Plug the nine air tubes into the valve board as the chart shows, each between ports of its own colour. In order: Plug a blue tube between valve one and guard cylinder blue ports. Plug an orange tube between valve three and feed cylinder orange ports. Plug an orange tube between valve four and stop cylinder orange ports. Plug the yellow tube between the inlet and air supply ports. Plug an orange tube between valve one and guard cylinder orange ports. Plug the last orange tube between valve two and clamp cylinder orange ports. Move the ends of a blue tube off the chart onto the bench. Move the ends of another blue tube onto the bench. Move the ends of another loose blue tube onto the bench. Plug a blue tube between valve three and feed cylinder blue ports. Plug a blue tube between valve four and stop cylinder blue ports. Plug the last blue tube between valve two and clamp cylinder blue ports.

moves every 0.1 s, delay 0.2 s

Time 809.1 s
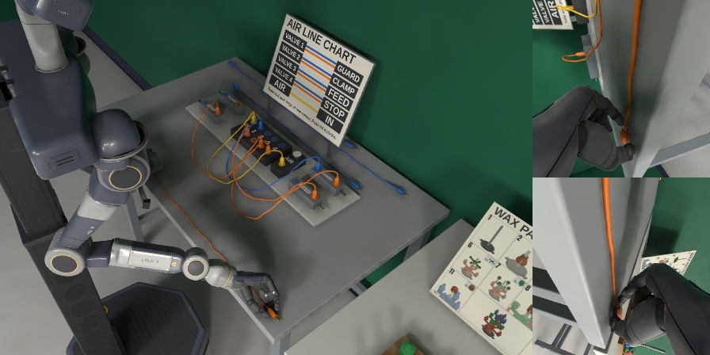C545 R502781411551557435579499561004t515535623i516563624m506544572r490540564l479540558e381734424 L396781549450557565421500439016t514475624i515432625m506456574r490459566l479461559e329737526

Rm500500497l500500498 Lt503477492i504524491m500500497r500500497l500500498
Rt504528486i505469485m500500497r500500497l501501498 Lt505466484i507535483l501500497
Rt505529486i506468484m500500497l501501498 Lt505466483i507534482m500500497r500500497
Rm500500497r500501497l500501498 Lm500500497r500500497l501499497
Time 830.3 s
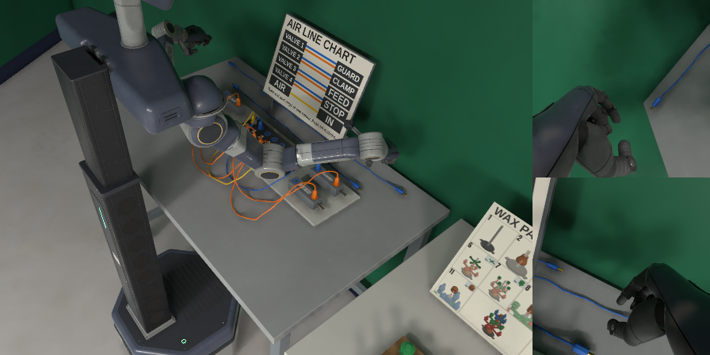C545 R590756530488595530578491562012t515527625i515565625m507544574r490540566l479539560e507736509 L439752695501588548420529448014t517474606i517433607m506457574r490460566l479461559e416752593

R524508522504500510500 L523505517501496507500
R514510526504500509500 L526507521500496508500i500499500e519487513
R502512530505500508500 L529507524500496509500e521483516
R489514532506500506500 L528509523500496508500e519482517
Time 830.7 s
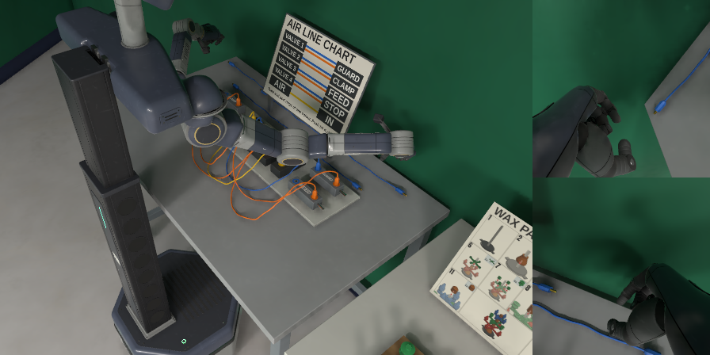C545 R600759540473589535578499563012t515527625i515565625m507544574r490540566l479539560e518724507 L448754702490587548420521444014t517474607i517432608m507457574r490460567l479461560e420749597

R479513532506501504500 L525512521498497507500
R473513531505501504500 L519517517494498504500
R473512531505500504500 L513521513491499501500
R474512529506500504500 L509525509490500498500
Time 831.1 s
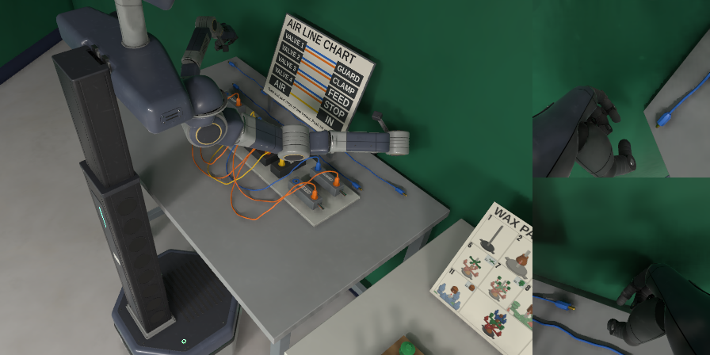C545 R593766556464583543578501563012t515527625i515565625m507544574r490540566l479539560e516724511 L461761713477587543421509439015t517474607i517432608m507457574r490460567l479461560e430739606

R477511526505501503500 L506524506490500497500
R483508519504500503500 L504518504492500498500
R489505512 L503510502495500499500
R494502505 L501504500497500499500
